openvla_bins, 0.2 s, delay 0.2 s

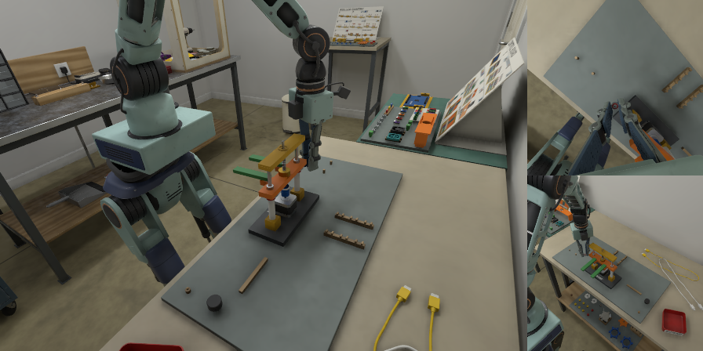R 119 -38 755, 8 84 53, 46 44 -77, 15. Base. Camera 475, -7 -84 -53

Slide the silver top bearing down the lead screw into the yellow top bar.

124 97 106 127 125 126 20 128 128 128
